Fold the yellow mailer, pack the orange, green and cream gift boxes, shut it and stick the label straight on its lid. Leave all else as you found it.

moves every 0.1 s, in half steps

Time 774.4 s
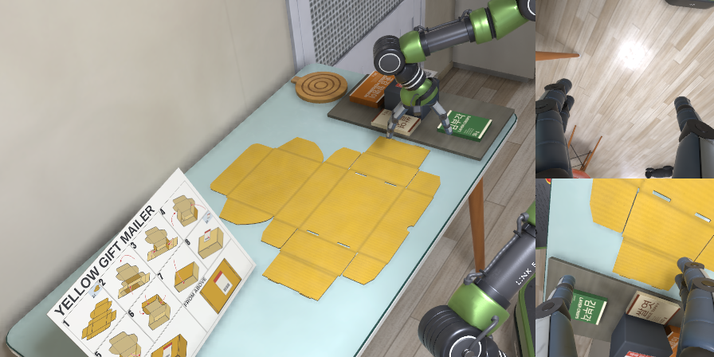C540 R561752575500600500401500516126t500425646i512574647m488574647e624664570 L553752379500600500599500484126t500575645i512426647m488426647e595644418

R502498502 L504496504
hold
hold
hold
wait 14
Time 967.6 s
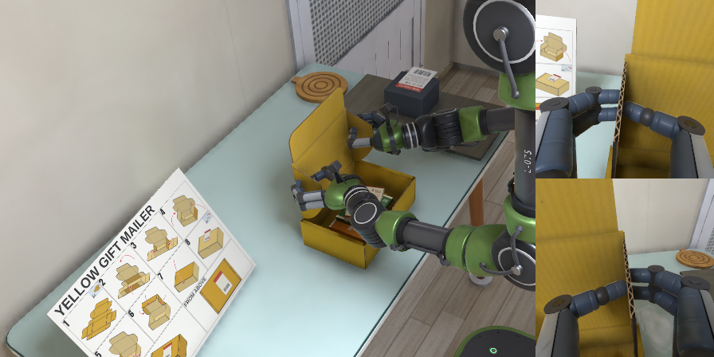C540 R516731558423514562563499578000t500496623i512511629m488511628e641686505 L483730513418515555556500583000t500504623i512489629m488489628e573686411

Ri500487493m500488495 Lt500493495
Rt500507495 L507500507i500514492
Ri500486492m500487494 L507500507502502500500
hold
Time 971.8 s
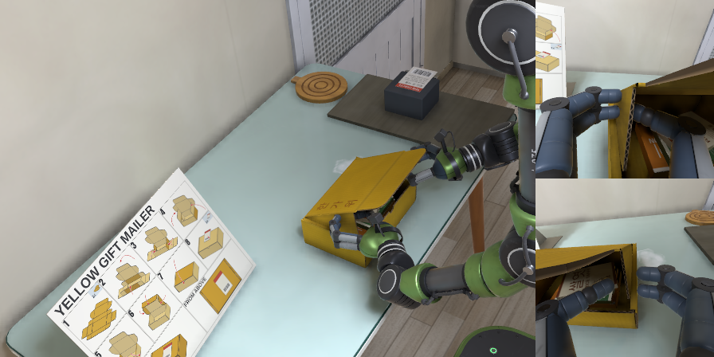C540 R547749539420537547552502585025t500479629i512521631m488521630e659680492 L503748501431499572572500569000t500505624i512489630m488488631e575686412

R554490519476518454500
R548486538478516458500
R543484552478514460500
R541482550482508460500
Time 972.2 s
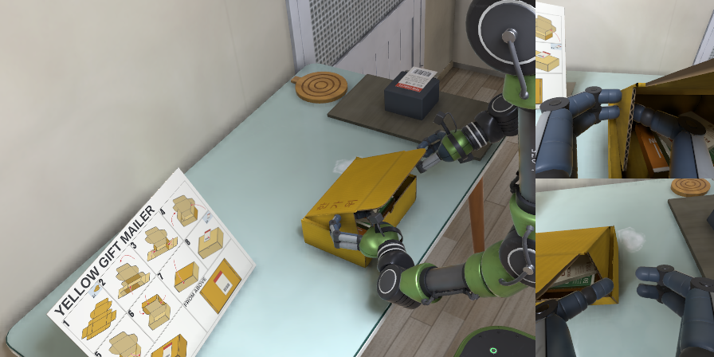C540 R554747544434559548559500581026t500478629i512521631m488521630e663677484 L503748501431499572572500569000t500505624i512489630m488488631e575686412

R539468506494488458500t500502499i500498499m500498499
R538452456508464459500t500503500i500497500m500497500
R532442419516444462500t500503499i500498499m500498499
R523444409521436464500t500502501i500497501m500498501
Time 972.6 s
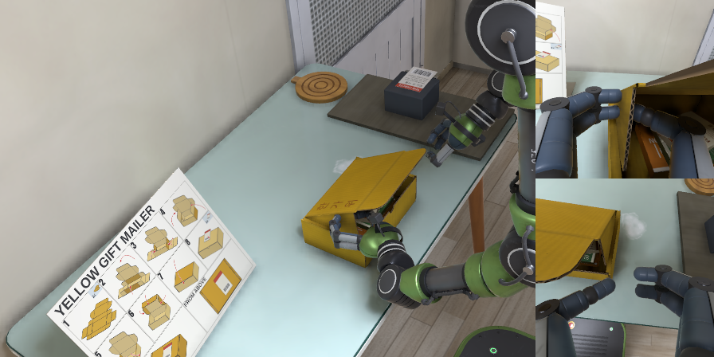C540 R561739538444573538540484590021t500481629i512518630m488519630e664675481 L503748501431499572572500569000t500505624i512489630m488488631e575686412

R506454413523434468500t500502499i500498499m500498499
R488464417525432469500t500506497i500495498m500495498 Lt500489493i500514493m500514492
R470474420525432471500t500502500i500499500m500498500
R460480421528432473500t500504498i500497499m500497499
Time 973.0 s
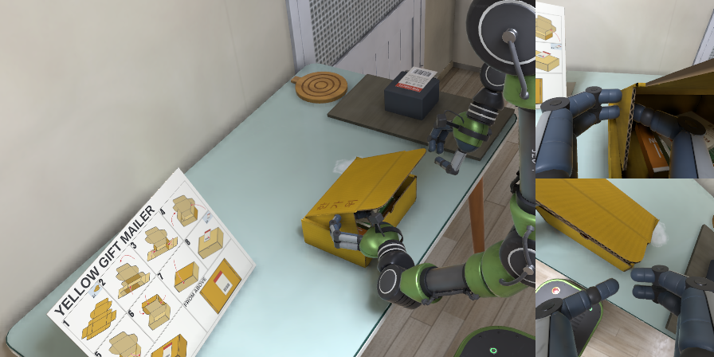C540 R559733524445579527498466594014t500485628i512515629m488516629e671675493 L503748501431499572572500569000t500505625i512489630m488488632e575686412

R454484420532434473500t500500502i500499501m500499501
R448486419536436474500t500503501i500497501m500496501
R442488417540438474500t500502502i500497501
R437490414544442474500t500504501i500496501m500496501
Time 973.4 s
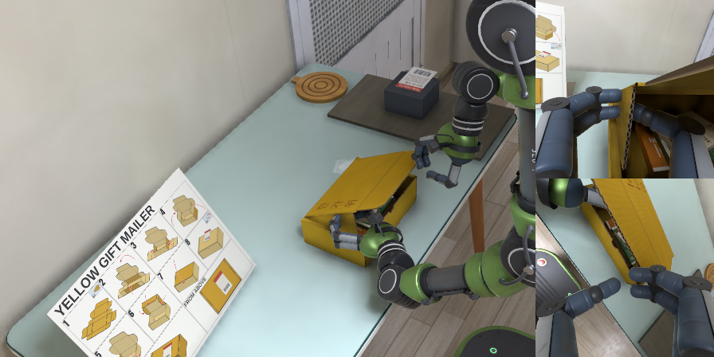C540 R552731512447581524463452579010t500487629i512513630m488513630e661681510 L503748501431500572572500569000t500505625i512489631m488488632e575686412

R433494410549450471500t500504500i500496500m500495500
R431496412549458471500t500505500i500495500m500495500
R450496435536472478500t500505500i500495500m500495500
R474496464519486488500t500504500i500495500m500495500
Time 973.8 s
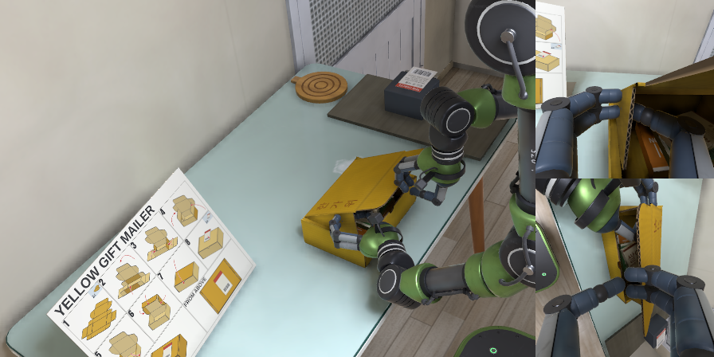C540 R540730497452581535436441549000t500492629i512507631m488507631e638687514 L503748501431500572572500569000t500505625i512489631m488489632e576686412

Rt500501499i500499499m500499499
R502500500t500506496i500495497m500495497 Lt500489491i500514492m500513492
Rt500512492i500491495m500491495
R500502502t500516487i500487492m500487492
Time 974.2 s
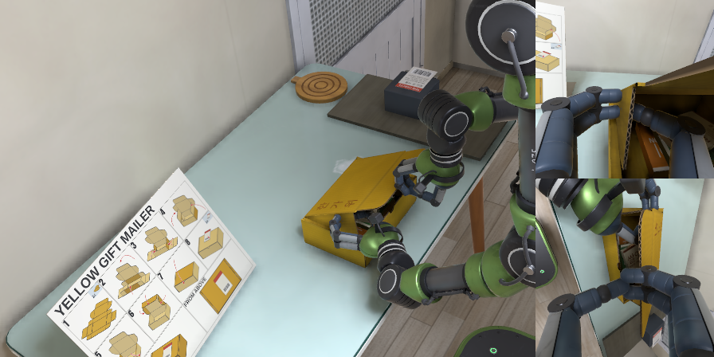C540 R540730496453581535435441548000t500497626i512503628m488503629e635687513 L503748501431500572572500569000t500505625i512489631m488489632e575686412

R497508506500502500500t500512491i500490494m500489494
R493514513500504500500t500508495i500493496m500493496
R493516513t500503499i500497499m500497499
R495512509t500499501i500501501m500500501
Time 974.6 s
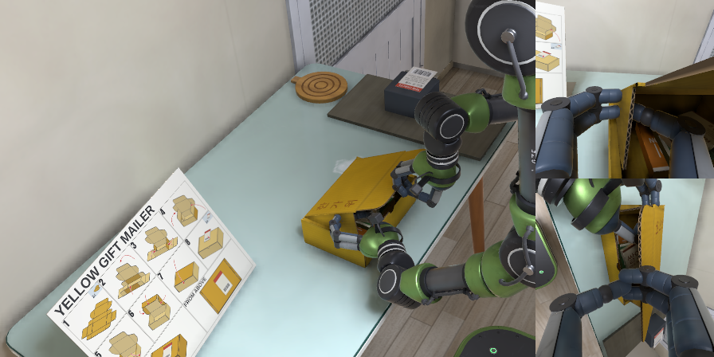C540 R539732498454581536436441549000t500498626i512502628m488502629e635687513 L503748501431500572572500569000t500505625i512489631m488489632e575686412

Rt500496502i500503502m500502502
R498506502
Rm500502501
hold
hold
